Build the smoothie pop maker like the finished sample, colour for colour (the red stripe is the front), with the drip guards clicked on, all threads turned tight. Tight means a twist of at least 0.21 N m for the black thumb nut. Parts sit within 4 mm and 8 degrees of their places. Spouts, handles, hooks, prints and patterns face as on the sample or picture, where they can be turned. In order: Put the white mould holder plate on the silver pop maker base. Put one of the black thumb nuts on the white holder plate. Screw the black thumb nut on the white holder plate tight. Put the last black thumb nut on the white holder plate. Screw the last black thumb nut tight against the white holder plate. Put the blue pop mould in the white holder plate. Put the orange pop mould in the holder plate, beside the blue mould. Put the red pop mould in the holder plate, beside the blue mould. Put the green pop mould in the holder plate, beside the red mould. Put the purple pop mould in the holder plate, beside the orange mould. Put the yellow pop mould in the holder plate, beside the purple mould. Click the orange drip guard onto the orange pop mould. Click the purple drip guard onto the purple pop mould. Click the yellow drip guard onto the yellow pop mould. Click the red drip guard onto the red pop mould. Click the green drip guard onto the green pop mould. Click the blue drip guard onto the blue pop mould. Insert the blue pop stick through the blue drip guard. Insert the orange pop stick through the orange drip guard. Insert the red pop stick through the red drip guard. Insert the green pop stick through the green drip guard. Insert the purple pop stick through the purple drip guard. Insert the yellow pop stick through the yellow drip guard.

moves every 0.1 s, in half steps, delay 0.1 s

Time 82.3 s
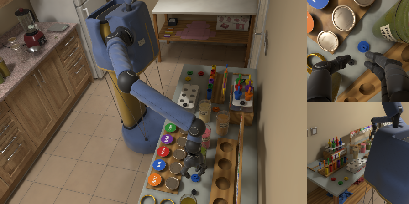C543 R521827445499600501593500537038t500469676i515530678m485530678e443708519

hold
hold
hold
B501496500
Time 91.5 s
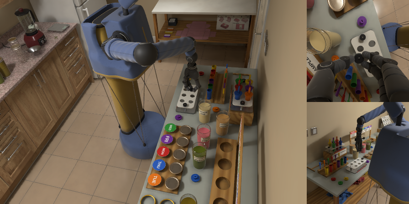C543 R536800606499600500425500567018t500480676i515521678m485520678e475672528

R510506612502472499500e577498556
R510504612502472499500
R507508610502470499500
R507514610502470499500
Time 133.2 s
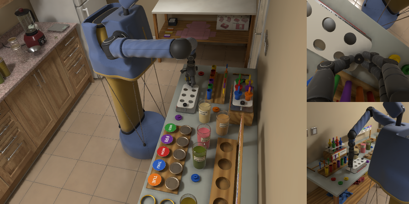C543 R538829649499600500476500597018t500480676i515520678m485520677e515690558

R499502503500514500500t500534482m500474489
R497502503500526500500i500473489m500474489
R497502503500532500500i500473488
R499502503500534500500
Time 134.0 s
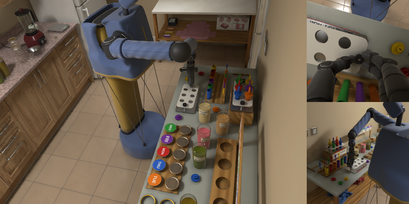C543 R538829649500600500515500599016t500481676i515519677m485520677e515693556

R497502503498534501500
R497500503500534500500
R499500503500528500500i500475489m500473488
R499502503500520500500
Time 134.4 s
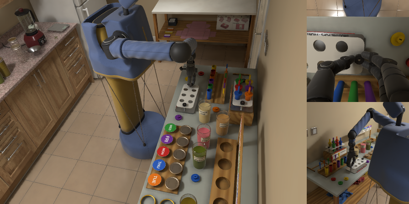C543 R538829649500600500536500593016t500481676i515518677m485521677e515695556

R499502503500514500500
R499500503500514500500
R499498503500498500500
hold
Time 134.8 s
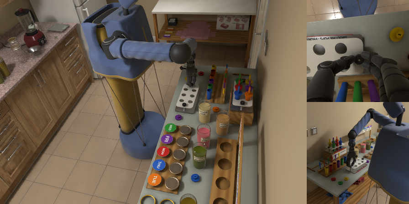C543 R538829649500600501541499591016t500481676i515518677m485521677e514695555

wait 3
Rt500522490i500484494m500481493
Rt500505498i500496499m500495499
Rt500499500i500501500m500501500
Rt500498500i500502500m500502500
Rt500497500i500503500m500503500
Rt500495500i500506500m500505500
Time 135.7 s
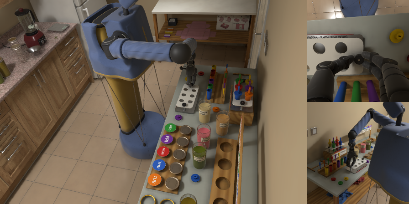C543 R538829649500600501540499592022t500478676i515520678m485524678e514695555

Rt500492500i500509500m500507500
Rt500491500i500508500
Rt500492500i500504500m500502500
R499496503t500491500i500504500m500502500
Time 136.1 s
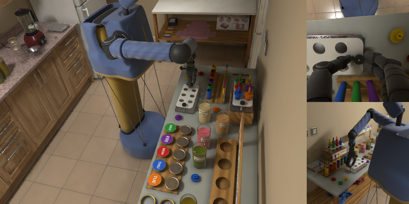C543 R538829649500600501540500592038t500469676i515529678m485530678e514695555

R499488503t500491500i500504500m500503500
R501478502t500496500
R504466498500490500500t500501500
R508458494500478500500t500504500
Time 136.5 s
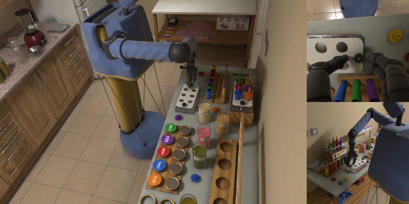C543 R538824649500600501535499594047t500463676i515532678m485533678e513692555

R517460488500470500500e482462493
R526466480500464500500
R533474475498462501500
R535480469498462501500
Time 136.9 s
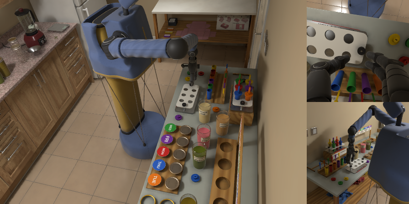C543 R544818644500600500509500600044t500466676i515533678m485533678e510685553

R535486469500462500500
R535488469500462500500
R537490470500462500500
R537492470500462500500e489484494
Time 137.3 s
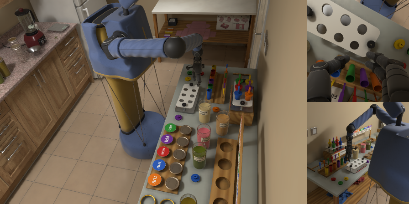C543 R551816638499600500485499599044t500466676i515533678m485533678e507682551

R537492470499462498500
R536492469499462498500
R536494469500462500500
R537496466500462500500
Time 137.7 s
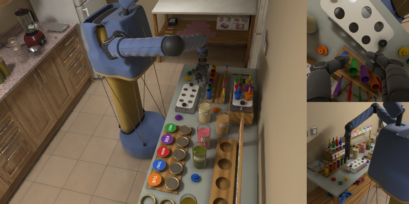C543 R560815629499600501454499589044t500466676i515533678m485533678e505679550

R536496469499462498500
R537494470499462498500e496488502
R534494472499464498500e498486505
R530494474500468500500
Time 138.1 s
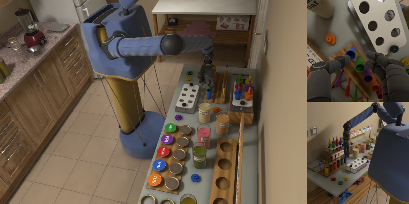C543 R567814623499600500434499575044t500466676i515533678m485533678e504677551

R524496481500476500500
R516498486499486498500
R507498495499494498500
hold
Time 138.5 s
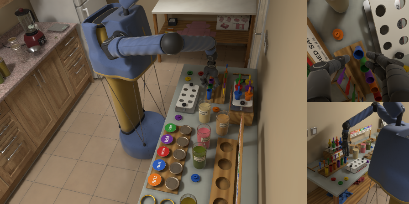C543 R571814620500600500425499567044t500466676i515533678m485533678e503676551

R499496503
hold
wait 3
R499506503
R497518503
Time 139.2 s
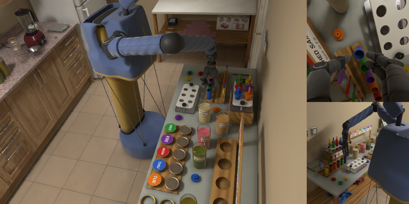C543 R571814620500600500425500567044t500466676i515533678m485533678e504676551

R497534503
R497544503
R497538503
R497524503
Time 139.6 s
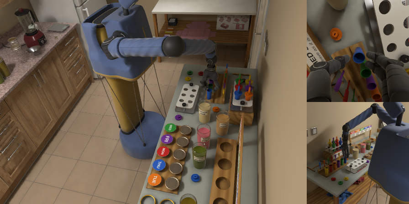C543 R570823620500600500425499567044t500466676i515533678m485533678e506682550

R497510503
hold
R499498503
hold
hold
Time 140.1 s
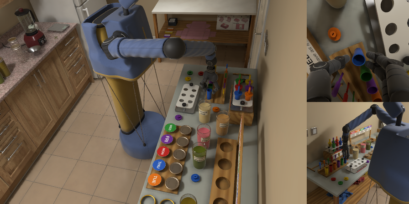C543 R570824620500600500425500567044t500466676i515533678m485533678e506683550

Rt500507500i500492500m500492500
Rt500511500i500489500m500488500
Rt500511500i500489500
Rt500501500i500499500m500498500
Rt500505498i500497498m500496498
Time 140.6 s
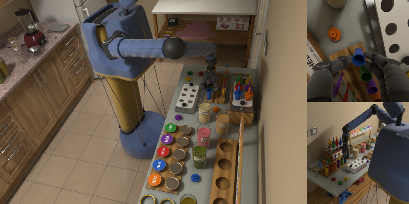C543 R570824620500600500425500567029t500473677i515525678m485525679e506683550

Rt500510496i500493497m500492497
R499494503t500512496i500491497m500491497
R499484503t500513496i500491498m500490497e501490506
R499470503
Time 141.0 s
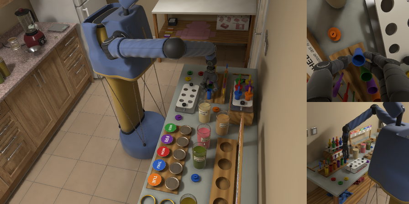C543 R570824620500600500426500567027t500474676i515524677m485525678e506682550

R500454504
R492446501i500490497
R481442497
R457448493
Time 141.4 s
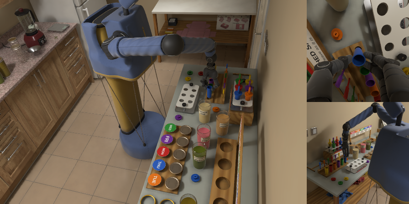C543 R569814620500600500425500567027t500475676i515524678m485525678e502675549

R432456489e455466472
R410466485499500503500
R401474485
R399484484
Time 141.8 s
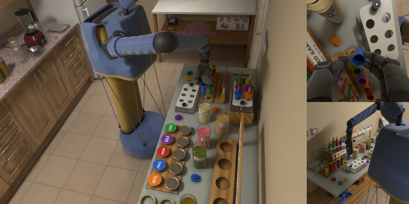C543 R554806617500600500425500567027t500475676i515524678m485525678e490669541

R398490482e439490455
R398492482e438490458
R398494482e438496458
R408498484e445502461
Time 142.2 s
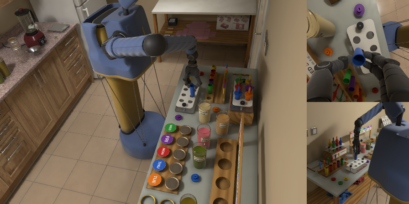C543 R532804612500600500425500567027t500475676i515524678m485525678e477666532

R423502488e455506467
R444508492
R467510495
R485508500
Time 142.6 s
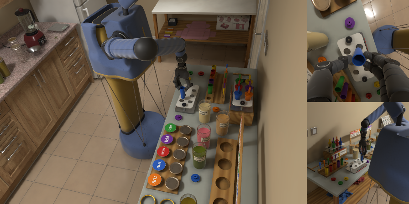C543 R517806609500600500425500567027t500475676i515524678m485525678e470667527

R495504502499500503500
hold
hold
hold
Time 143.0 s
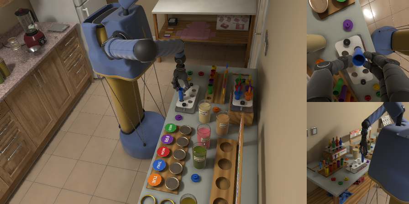C543 R516807609499600500425499567027t500475676i515524678m485525678e471668527

R499496503
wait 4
R500502500
R502506499502500499500
R502508499
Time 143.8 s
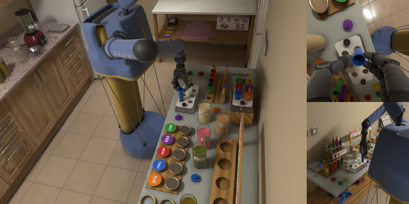C543 R517807608499600500425499567027t500475676i515524678m485525678e470669527

R500510500
R501510502
R502510504
R500510504
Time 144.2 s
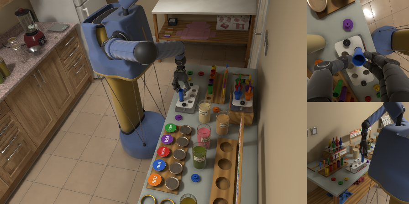C543 R517810608499600501425499567027t500475676i515524678m485525678e471671526

R499512503
hold
hold
hold
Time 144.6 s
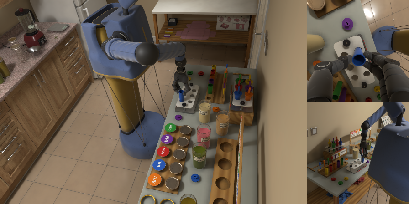C543 R517812608499600501425499567027t500475676i515524678m485525678e472672526

hold
R499508503
R499520503
R499536503e514526498
R499546503
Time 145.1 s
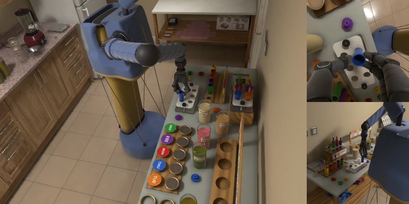C543 R517815608499600501425499567027t500475676i515524678m485525678e474675526

R497542503
R499526503
R499510503
R499502503
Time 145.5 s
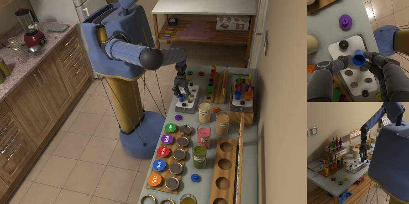C543 R517823608499600501425499567027t500475676i515524678m485525678e477680525

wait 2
Rt500508498i500493498m500492498
Rt500503499i500498499m500497499
Rt500499500i500501500m500501500
Rt500498500i500502500m500502500
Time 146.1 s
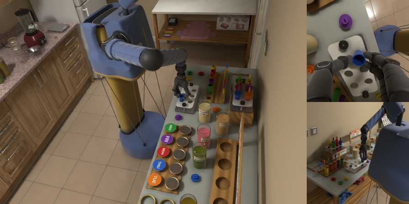C543 R517823608499600501425499567029t500474676i515525678m485525678e477680525

Rt500497500i500503500m500503500
Rt500496500i500504500m500504500
Rt500494500i500506500m500506500
hold
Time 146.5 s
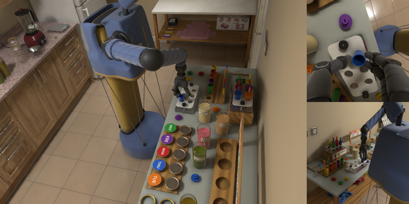C543 R517823608499600501425499567038t500469676i515529678m485530678e477681525

R500496504
R500490504
R499480503
R502470504
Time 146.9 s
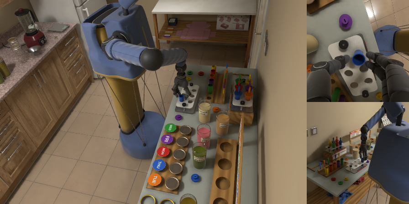C543 R517821608499600501425499567044t500466676i515532678m485533678e476679525

R506462508
R520466520e507474516
R538476536
R558484551
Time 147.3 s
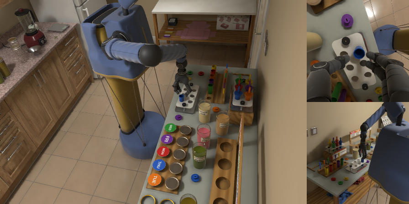C543 R521815612499600501425499567044t500466676i515532678m485533678e479674529

R571490563e567498553
R579494570e573498562
R582496573499500498500
R580496572
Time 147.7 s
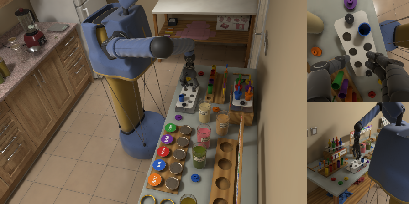C543 R537814626498600500425499567044t500466676i515532678m485533678e495673543

R580498572e565508563
R583498573
R583498573
R583498573
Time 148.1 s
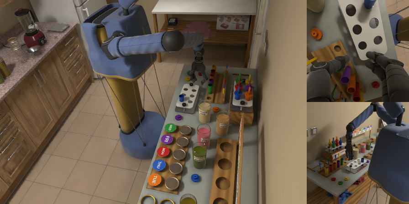C543 R557814643498600500425499567044t500466676i515532678m485533678e509675558

R583498573e556512572
R580498572e553510575
R579498570e548512575
R572500564498500496500
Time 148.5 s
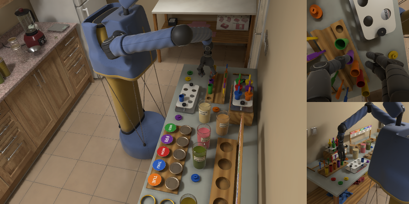C543 R572814656498600500425499567044t500466676i515532678m485533678e521677575

R561498554
R543496538
R526498524
R512498512
